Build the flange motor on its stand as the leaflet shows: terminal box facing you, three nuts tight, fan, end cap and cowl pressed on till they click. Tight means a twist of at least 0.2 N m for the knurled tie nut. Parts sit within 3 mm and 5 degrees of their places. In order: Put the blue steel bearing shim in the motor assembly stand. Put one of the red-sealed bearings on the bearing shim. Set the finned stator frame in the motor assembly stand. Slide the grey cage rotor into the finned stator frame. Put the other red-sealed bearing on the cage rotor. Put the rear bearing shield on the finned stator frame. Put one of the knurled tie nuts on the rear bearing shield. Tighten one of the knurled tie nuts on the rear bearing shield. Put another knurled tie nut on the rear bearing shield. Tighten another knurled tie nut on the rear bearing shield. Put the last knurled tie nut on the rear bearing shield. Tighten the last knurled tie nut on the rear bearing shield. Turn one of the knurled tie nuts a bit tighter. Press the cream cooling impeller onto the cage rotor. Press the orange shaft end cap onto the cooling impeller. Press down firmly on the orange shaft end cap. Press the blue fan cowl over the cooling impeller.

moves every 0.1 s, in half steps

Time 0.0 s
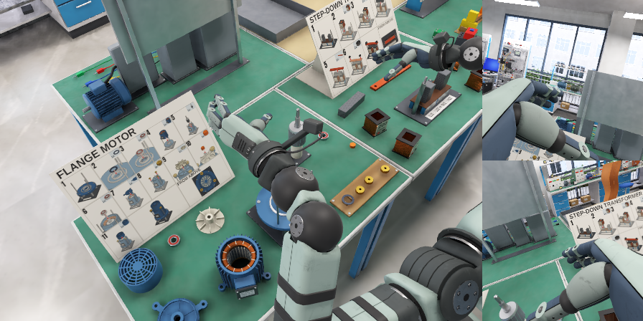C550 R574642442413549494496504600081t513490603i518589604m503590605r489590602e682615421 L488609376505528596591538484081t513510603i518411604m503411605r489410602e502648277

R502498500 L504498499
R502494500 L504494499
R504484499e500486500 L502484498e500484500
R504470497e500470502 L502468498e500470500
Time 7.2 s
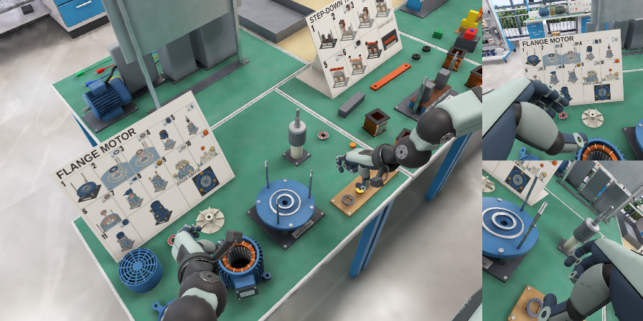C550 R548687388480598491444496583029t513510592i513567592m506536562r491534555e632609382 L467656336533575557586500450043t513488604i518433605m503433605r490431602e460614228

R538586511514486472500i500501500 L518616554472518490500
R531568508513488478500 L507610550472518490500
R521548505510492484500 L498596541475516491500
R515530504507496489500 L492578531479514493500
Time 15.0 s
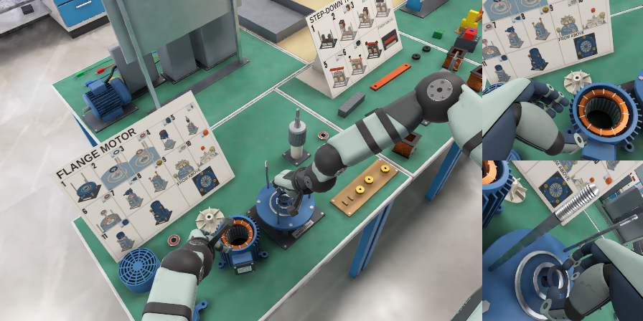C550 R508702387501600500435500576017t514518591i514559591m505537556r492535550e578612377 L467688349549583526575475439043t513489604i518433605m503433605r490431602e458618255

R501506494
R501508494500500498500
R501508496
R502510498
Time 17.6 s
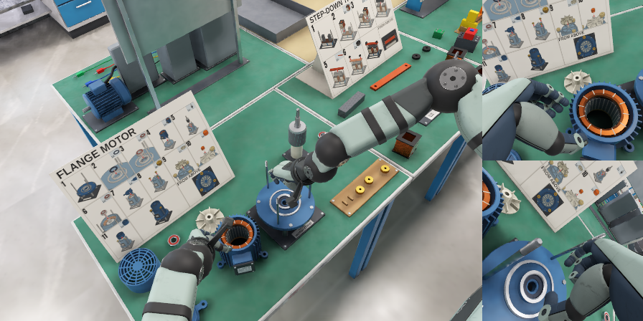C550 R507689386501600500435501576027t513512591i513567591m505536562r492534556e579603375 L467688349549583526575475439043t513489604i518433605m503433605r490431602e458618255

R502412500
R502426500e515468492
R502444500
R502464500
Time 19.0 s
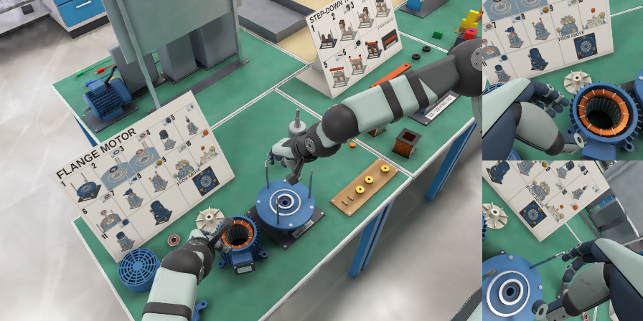C550 R508671386502600500435501576060t515498603i516585604m504556599r492534556e584594372 L467688349549583526575475439043t513489604i518433605m503433605r490431602e458618255

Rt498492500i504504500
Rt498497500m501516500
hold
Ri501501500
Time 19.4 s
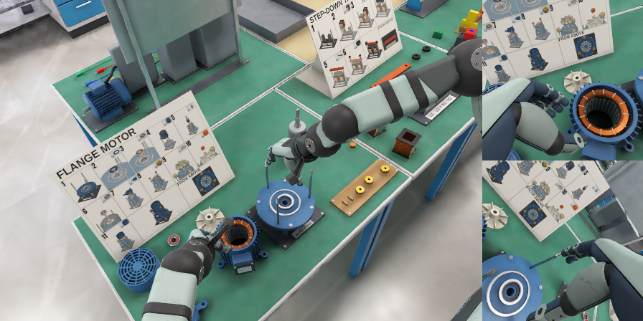C550 R508671386502600500435501576081t513490603i519589604m505588605r492534556e584594372 L467688349549583526575475439043t513489604i518433605m503433605r490431602e458618255

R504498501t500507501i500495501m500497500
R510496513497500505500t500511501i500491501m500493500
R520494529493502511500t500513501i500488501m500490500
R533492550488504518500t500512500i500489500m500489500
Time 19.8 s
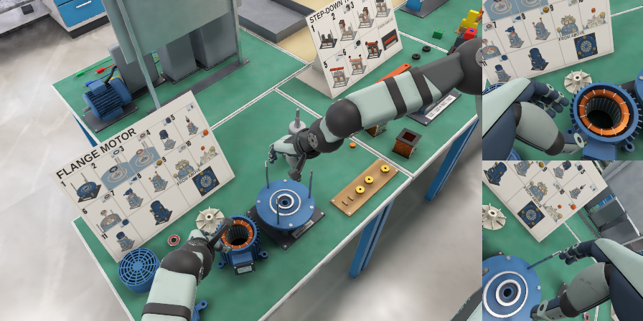C550 R508670388499600498436501576072t513498604i520582605m505584605r492534556e588594374 L467688349549583526575475439043t513489604i518433605m503433605r490431602e458618255

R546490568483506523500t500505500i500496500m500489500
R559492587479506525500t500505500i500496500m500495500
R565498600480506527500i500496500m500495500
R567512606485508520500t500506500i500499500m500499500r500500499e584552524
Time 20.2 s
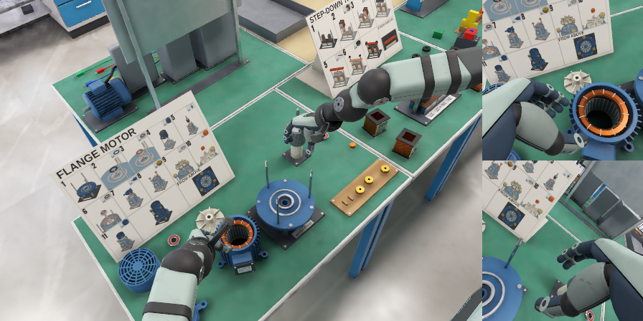C550 R519669406480597484439500579053t513507605i520573606m505573605r492534556e609601382 L467688349549583526575475439043t513489604i518433605m503433605r490431602e458618255

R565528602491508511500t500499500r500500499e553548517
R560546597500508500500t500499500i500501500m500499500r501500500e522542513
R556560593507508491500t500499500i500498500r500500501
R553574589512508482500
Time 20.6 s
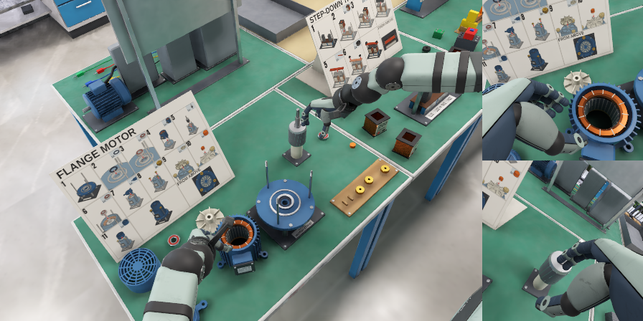C550 R532678427478596484444501583052t513508605i520573606m505572605r492534555e616609385 L467688349549583526575475439043t513489604i518433605m503433605r490431602e458618255

R552578585515508480500m500499500
R550578582515506478500
R547572576515506480500
R537560563514506482500
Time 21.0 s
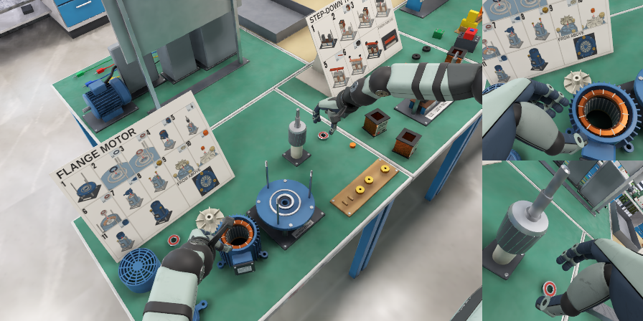C550 R542695446492600494448501585050t513508605i520571606m505571605r492534556e608617386 L467688349549583526575475439043t513489604i518433605m503433605r490431602e458618255

R531546550510504486500
R521532533507502491500
R515520518505502495500
R507508507504502497500
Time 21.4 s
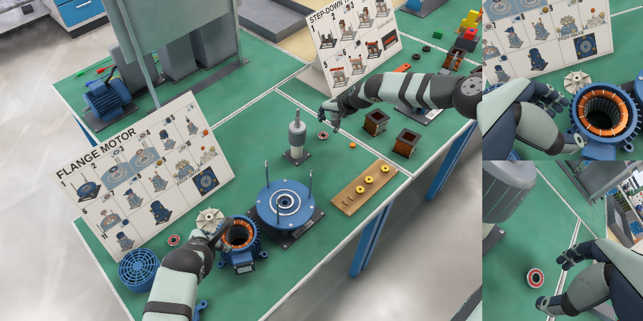C550 R547703455500600499450500587050t513508605i520571606m505571605r492534556e603623387 L467688349549583526575475439043t513489604i518433605m503433605r490431602e458618255

hold
hold
hold
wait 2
R499496496
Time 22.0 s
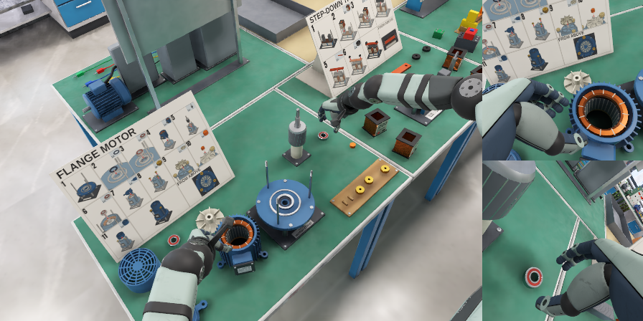C550 R547703455500600500450500587050t513508605i520571606m505571605r492534556e602623386 L467688349549583526575475439043t513489604i518433605m503433605r490431602e458618255

hold
hold
hold
R498508500
R494522503
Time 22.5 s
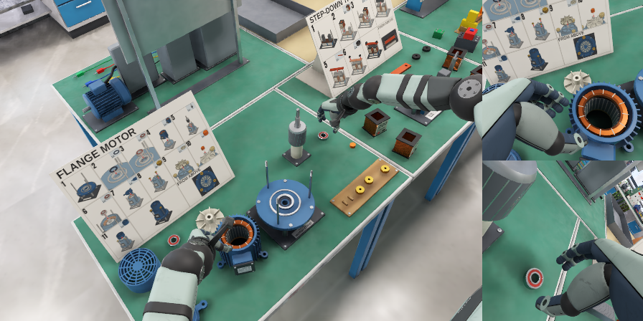C550 R547705455500600500450500587050t513508605i520571606m505571605r492534556e601624386 L467688349549583526575475439043t513489604i518433605m503433605r490431602e458618255

R493540507
R491550511
R491550509
R493542505
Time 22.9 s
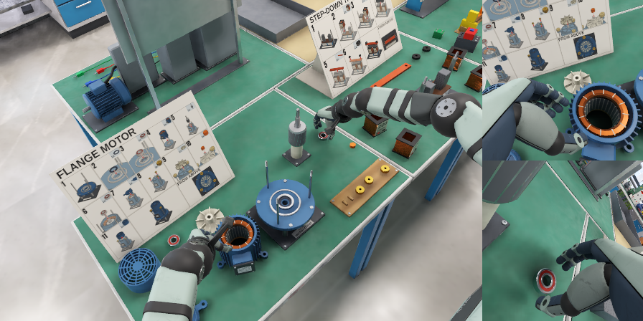C550 R545715458500600500450500587050t513508605i520571606m505571605r492534556e595633385 L467688349549583526575475439043t513489604i518433605m503433605r490431602e458618255

R498526502
R502514498
hold
hold
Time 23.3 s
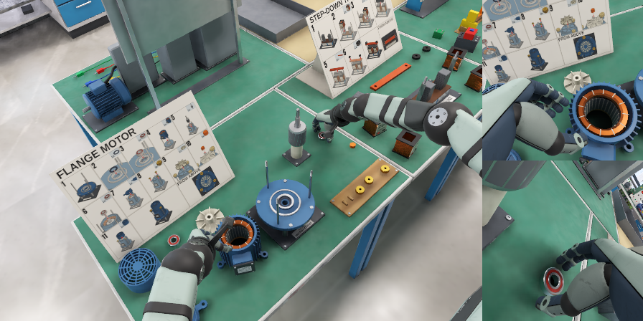C550 R544718458500600500450500587050t513508605i520571606m505571605r492534556e592638384 L467688349549583526575475439043t513489604i518433605m503433605r490431602e458618255

hold
hold
hold
R504496497
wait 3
R503500495
R503502495
R503504495
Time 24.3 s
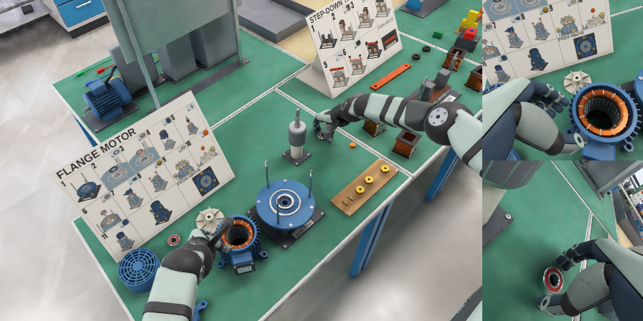C550 R545718458500600500451500587050t513508605i520571606m505571605r492534556e592638384 L467688349549583526575475439043t513489604i518433605m503433605r490431602e458618255

R502504498
R502504498
R501506496
R501498496
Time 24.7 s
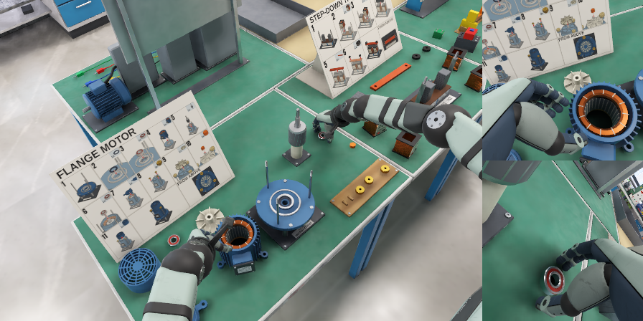C550 R545719459500600500451500587050t513508605i520571606m505570605r492534556e591639383 L467688349549583526575475439043t513489604i518433605m503433605r490431602e458618255

hold
hold
R503498495
hold
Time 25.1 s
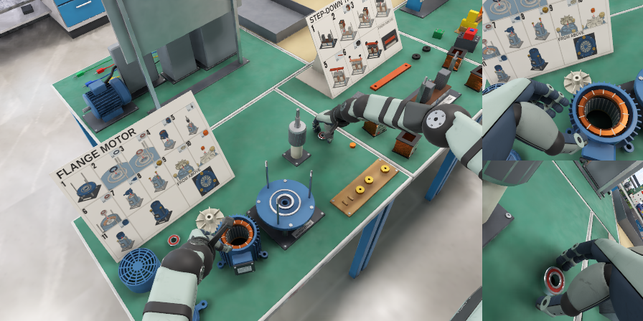C550 R544719458500600500451500587050t513508605i520571606m505570605r492534556e592639384 L467688349549583526575475439043t513489604i518433605m503433605r490431602e458618255

hold
Rt500503500i500497500m500497500
Rt500505500i500495500m500495500
hold
Rt500504500i500495500m500495500
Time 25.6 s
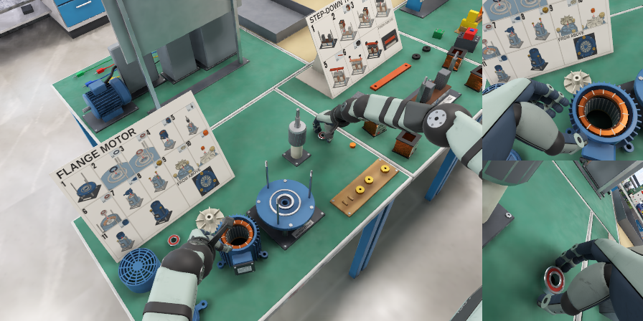C550 R545719458500600500451500587044t513511605i520568606m505567605r492534556e592639384 L467688349549583526575475439043t513489604i518433605m503433605r490431602e458618255

Rt500504500i500495500m500495500
Rt500504500i500495500m500495500
Rt500504500i500494500m500495500
R501500496t500504500i500494500m500495500
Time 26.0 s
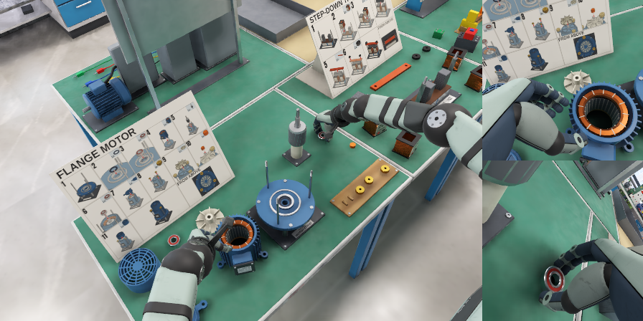C550 R545719458500600500451500587033t513515605i520561606m505561605r492534556e592639384 L467688349549583526575475439043t513489604i518433605m503433605r490431602e458618255

Rt500504500i500494500m500495500
Rt500501500i500498500m500499500
Rt501506499i500497499m500498499r500500499
Rt501511498i500495498m500497498r500500497
Rt501513497i499494498m500495498
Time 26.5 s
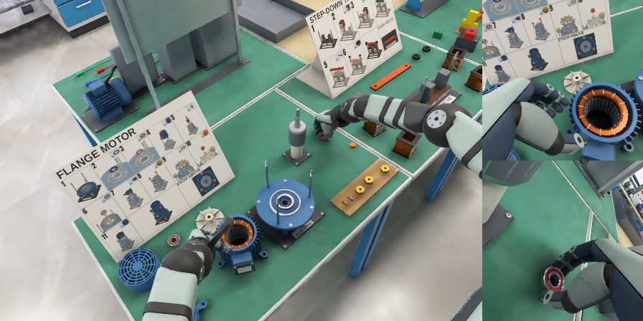C550 R545719458500600500451500587030t513516605i520559605m505559605r492534555e592639384 L467688349549583526575475439043t513489604i518433605m503433605r490431602e458618255

hold
Rt501513498i499493499m500495499r500500498
Rr500500498
Rr500500498
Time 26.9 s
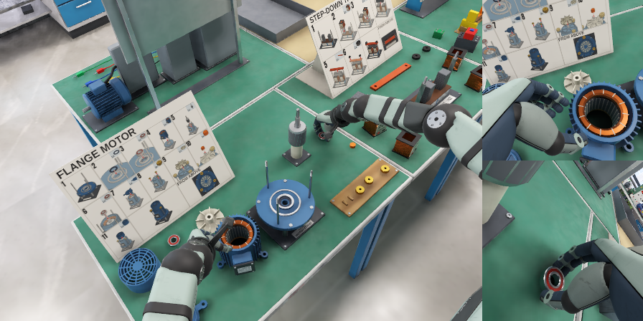C550 R544719458500600500451500587029t512517605i520559605m505558605r492534551e592639384 L467688349549583526575475439043t513489604i518433605m503433605r490431602e458618255

hold
Rr500500498
R504498497
R504494497
R501484496r500501498
R501468496
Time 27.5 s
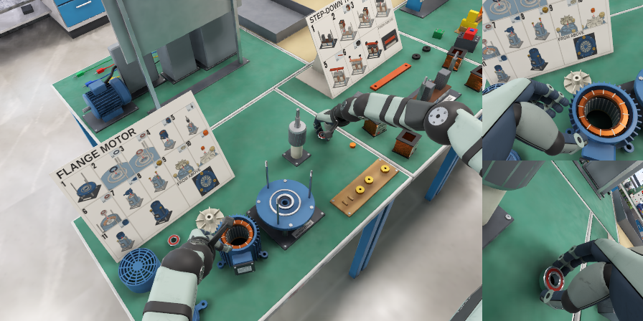C550 R544718458500600500450500587029t512517605i520559606m506558605r492534549e592637384 L467688349549583526575475439043t513489604i518433605m503433605r490431602e458618255

R501446494
R501424492
R498404488t502512497r500501499
R496386486
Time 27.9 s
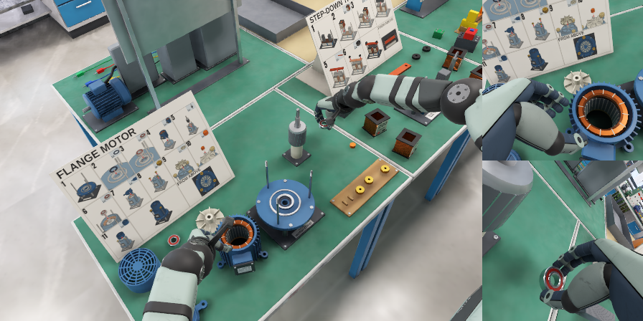C550 R544701457500600500450500587029t513517605i520559606m506558605r492535547e597625386 L467688349549583526575475439043t513489604i518433605m503433605r490431602e458618255

R494376485
R491374479500498500500
R485384468
R479402452498496500500e508446487
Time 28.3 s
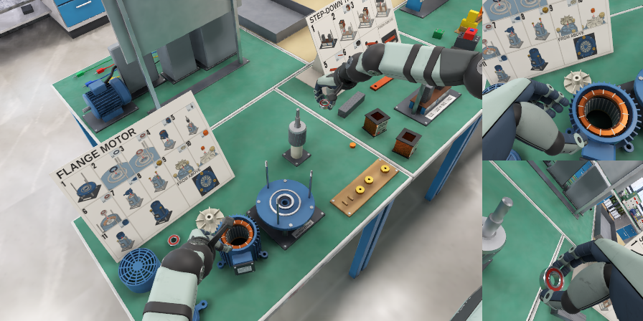C550 R541676452500600501449499586029t513517604i520559606m506558605r492536547e602608384 L467688349549583526575475439043t513489604i518433605m503433605r490431602e458618255

R469424436498494500500
R460450419500494500500
R450470402500494500500
R442488387500492500500
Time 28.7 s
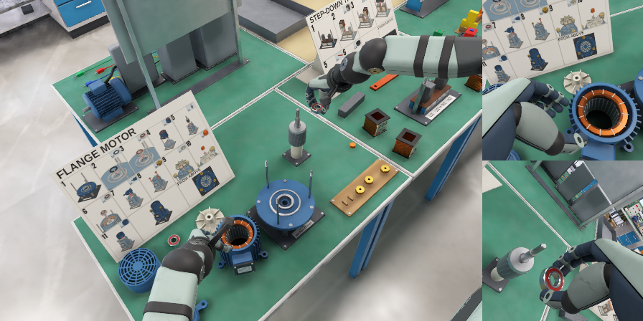C550 R532666434500600500445499584029t513517604i520559606m506558605r492536547e604598381 L467688349549583526575475439043t513489604i518433605m503433605r490431602e458618255

R439496379500492500500
R438500377498492500500
R439502379498490500500e455486484
R440504379500490500500e447492483
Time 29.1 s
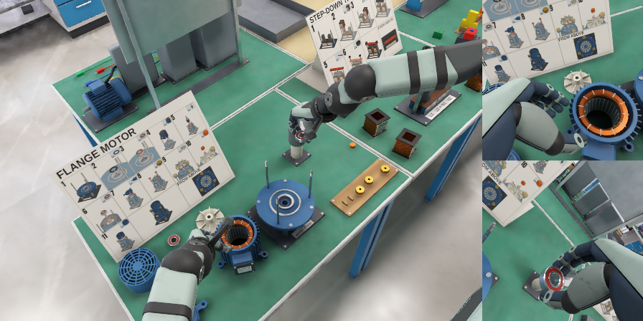C550 R519667408500600500440500580029t513517604i520559606m506558605r492536547e598593377 L467688349549583526575475439043t513489604i518433605m503433605r490431602e458618255

R446512388500492500500
R452526404498494500500
R463546422498494500500
R474564443
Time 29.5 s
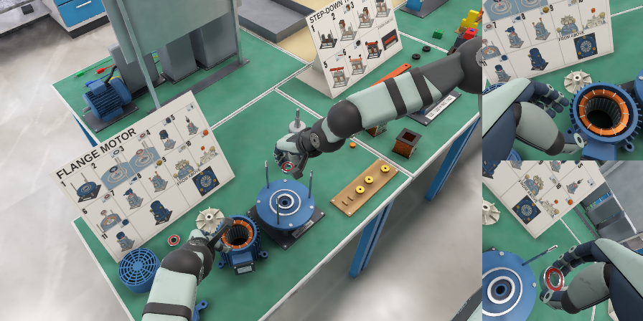C550 R509674389500600500436500577029t513517604i520559606m506558605r492536547e587593373 L467688349549583526575475439043t513489604i518433605m503433605r490431602e458618255

R485580464500498500500
R495588482500498500500
R501584494
R504570499e484550512
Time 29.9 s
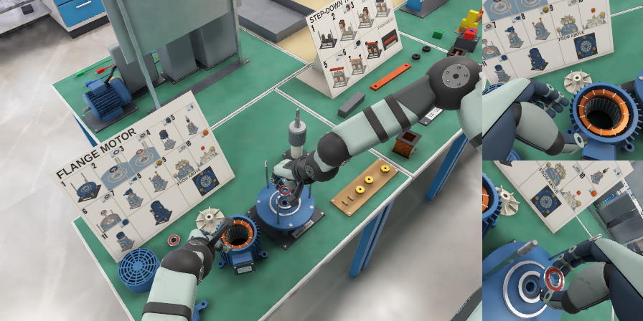C550 R508690386500600500436500577029t513517604i520559606m506558605r492536547e579602374 L467688349549583526575475439043t513489604i518433605m503433605r490431602e458618255

R504548499e489540510
R504528499
R502514500
hold
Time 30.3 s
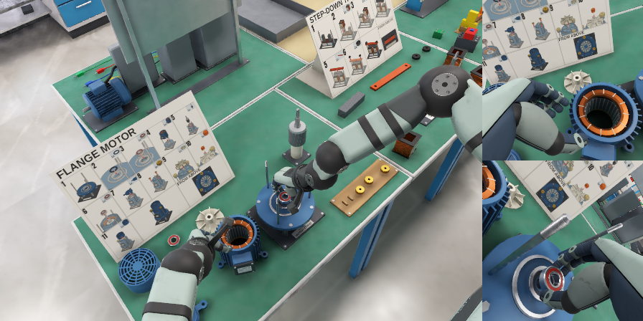C550 R508698386500600500436500577029t513517604i520559606m506558605r492536547e577608375 L467688349549583526575475439043t513489604i518433605m503433605r490431602e458618255

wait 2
R504498499
hold
R504502499
R502504500
R504506499498500500500
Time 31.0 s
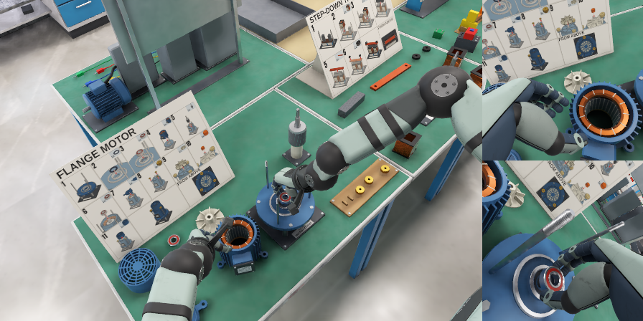C550 R508698386500600500436500577029t513517604i520559606m506558605r492536547e577608375 L467688349549583526575475439043t513489604i518433605m503433605r490431602e458618255

R504508499496500503500
R504508501
R504508501
R502508500
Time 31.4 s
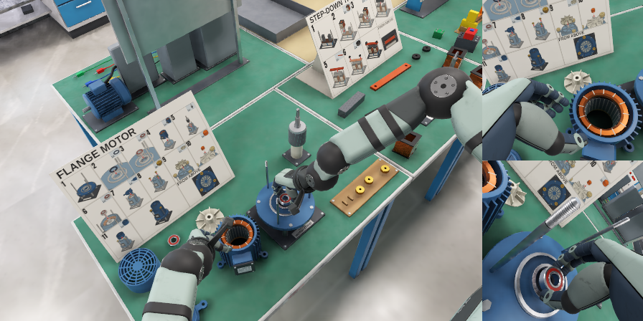C550 R508700387499600499436501576029t513517604i520559606m506558605r492536547e578610376 L467688349549583526575475439043t513489604i518433605m503433605r490431602e458618255

R502510498
R502508498
R502498500
R504498497
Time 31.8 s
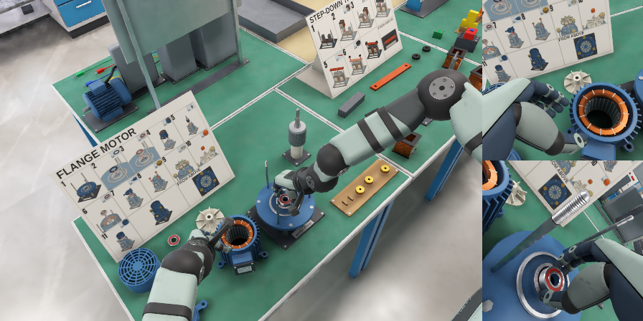C550 R508701386499600499436500577029t513517604i520559606m505558605r492536547e578610376 L467688349549583526575475439043t513489604i518433605m503433605r490431602e458618255

hold
hold
Rt500512498r500501500
R502498500
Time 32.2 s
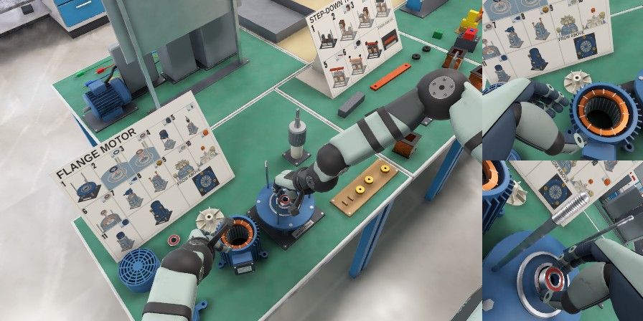C550 R508701386499600499436500577029t513517604i520559606m505558605r492536547e578610376 L467688349549583526575475439043t513489604i518433605m503433605r490431602e458618255

Rt500510499i499494499
Rt500504500i500498500m500498500r500499500
Rt501500500i500501500m500501500r500499500
Rt501500500
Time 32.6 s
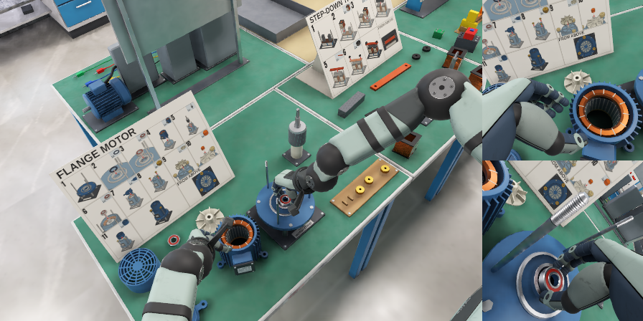C550 R508701386499600498436501577031t513515605i520560606m506559605r492536547e578610376 L467688349549583526575475439043t513489604i518433605m503433605r490431602e458618255

Rt501500500i500501500m500501500
Rt500499500i500501500m500501500
Rt500497500i500503500m500503500
Rt500496500i500504500m500505500
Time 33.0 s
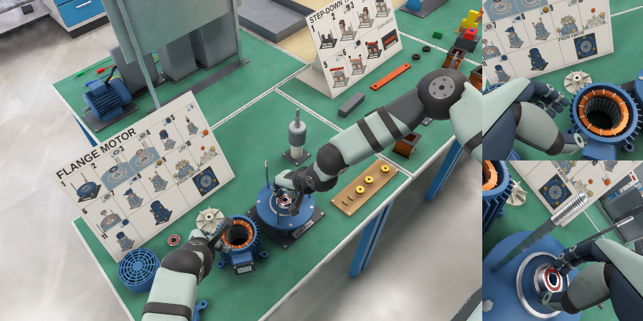C550 R508701386499600498436501577035t513514605i520562606m506561605r492536547e578610376 L467688349549583526575475439043t513489604i518433605m503433605r490431602e458618255

Rt500497500
Rt500500499i500503500m500503500r500499502
Rr500499504
Rt500502500r500498505
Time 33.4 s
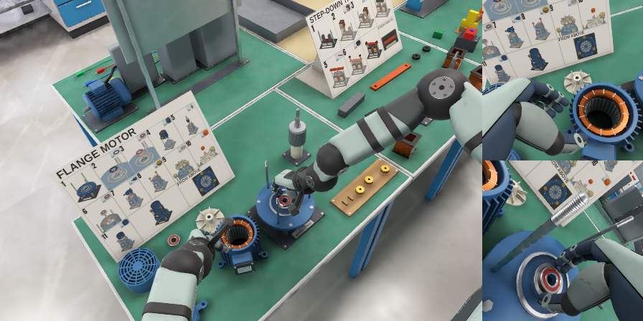C550 R508701386499600498436501577040t513513604i520565606m506565605r492535549e578610376 L467688349549583526575475439043t513489604i518433605m503433605r490431602e458618255

R504498497i500496500m500498500r500499507
R504490497t499505501i500493500m500494500
R502482500t499508500m500491500
R502484500t500511500i500493500m500494500
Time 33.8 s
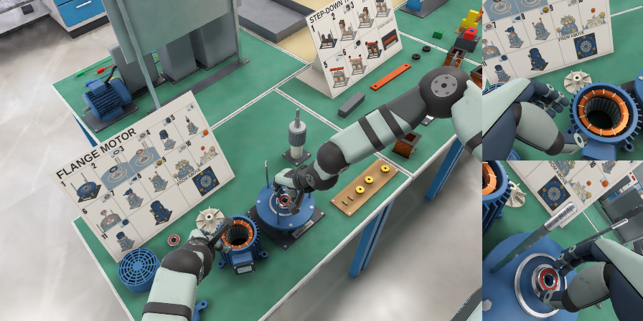C550 R508699386499600498436501577030t512517605i520560606m506559606r492534555e578609376 L467688349549583526575475439043t513489604i518433605m503433605r490431602e458618255

R502490500t500505500i500493500m500494500
Rt500505500
Rt500502499i499497499m500498499
Rt501507498i499496498m500496498r500500498
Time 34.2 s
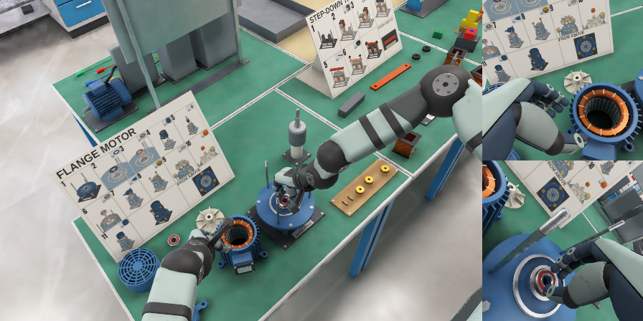C550 R508698386499600498436501577016t513525604i520553605m506554605r492534556e578608376 L467688349549583526575475439043t513489604i518433605m503433605r490431602e458618255

Rt500502500i500500499m500499500r500500499
Rr500500501
Ri500502501r500500501
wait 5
R504500501
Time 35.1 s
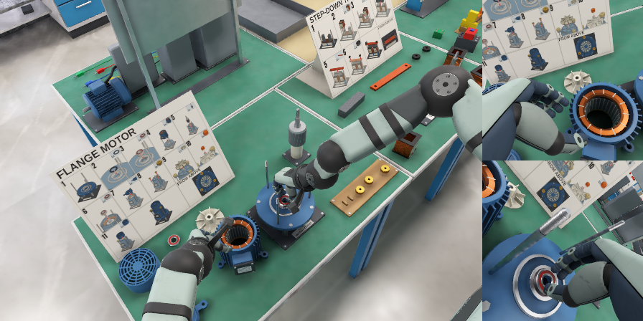C550 R508698386499600498436501577014t513526605i520553605m506553605r492534556e578608376 L467688349549583526575475439043t513489604i518433605m503433605r490431602e458618255

hold
hold
R502498500
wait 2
R502502498
R502506498
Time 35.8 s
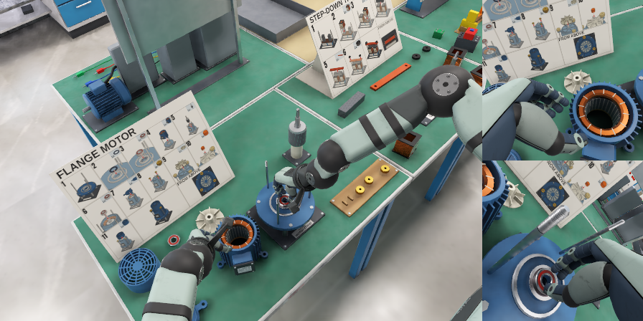C550 R508699387499600498436501577014t513526605i520553605m506553605r492534556e578608376 L467688349549583526575475439043t513489604i518433605m503433605r490431602e458618255

R502508498
R502508500
R504508499
R504510497
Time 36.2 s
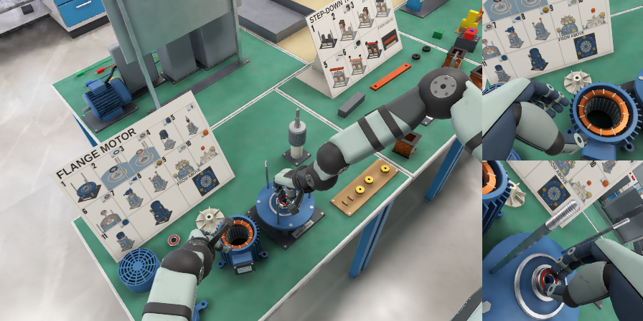C550 R508700387499600499436500577014t513526605i520553605m506553605r492534556e578609376 L467688349549583526575475439043t513489604i518433605m503433605r490431602e458618255

R504498499
Rm500501500
Rt500499500
hold
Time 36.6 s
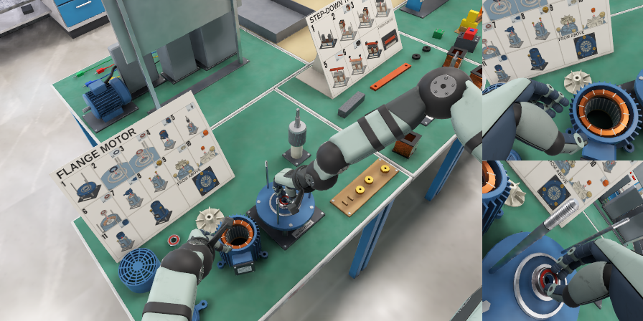C550 R508700387499600498436501577015t513526605i520553605m506553605r492534556e578609376 L467688349549583526575475439043t513489604i518433605m503433605r490431602e458618255

hold
hold
R502492498
R502480498
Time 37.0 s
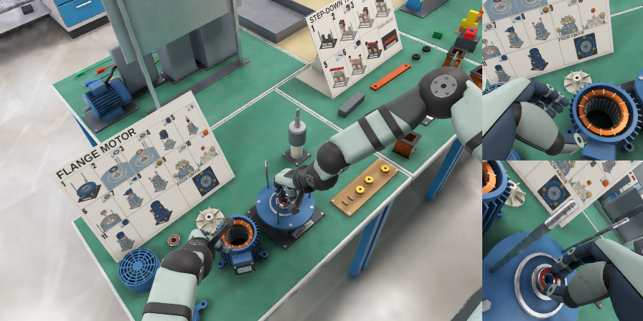C550 R508700386499600498436501577015t512525605i520553605m506554605r492534556e578609376 L467688349549583526575475439043t513489604i518433605m503433605r490431602e458618255

R502460498
R504440499t500499500i500502500m500501500
R504416497t500495500i500505500m500505500
R504400497t500492500i500509500m500508500
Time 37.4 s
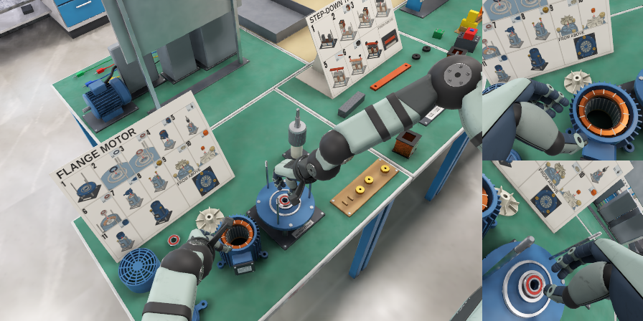C550 R508690386499600499436500576017t512525605i520554605m506554605r492534556e581601375 L467688349549583526575475439043t513489604i518433605m503433605r490431602e458618255

R502400498t500489500i500511500m500511500
R502414498t500491500i500509500m500509500e518462487
R502436500
R502456502
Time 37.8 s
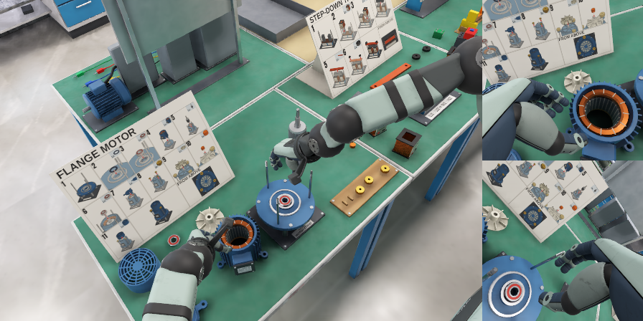C550 R508670386499600499436500577040t512513605i520566605m506566605r492534556e585592372 L467688349549583526575475439043t513489604i518433605m503433605r490431602e458618255

R502476502
R502492500
hold
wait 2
Rt500497500i500503500m500501500r500500501
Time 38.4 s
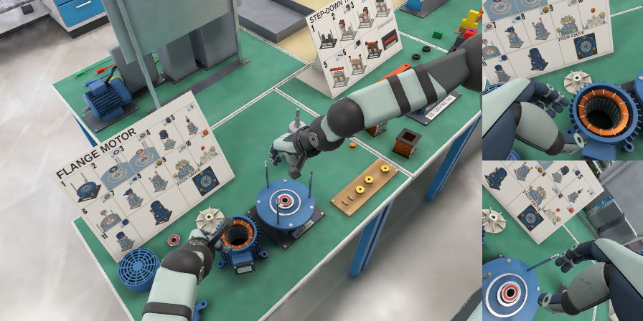C550 R508667386499600499436500577042t512512605i520567605m506567605r492534556e586590371 L467688349549583526575475439043t513489604i518433605m503433605r490431602e458618255

Rt500490501i500511501m499507501r500499511
Rt500483500i499515501m499515501r499506531
Rt500481498i498518498m498519500r498537545
Ri498512498m498516499r498552535
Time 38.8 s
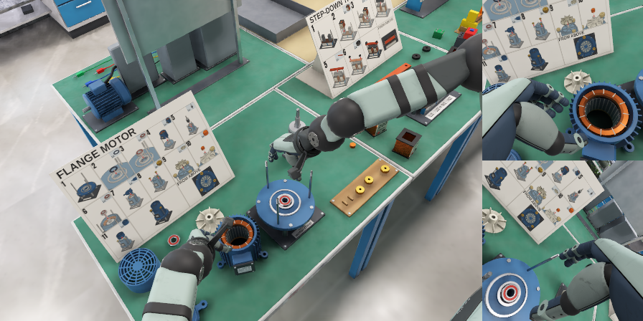C550 R508667386499600499436500577077t512495604i518585605m504583606r490551597e586590371 L467688349549583526575475439043t513489604i518433605m503433605r490431602e458618255

Rm499509499r499545515
Rt501497499r500521501
Rr500512498
Rt500501501i500498501r500505499 Lr500501500
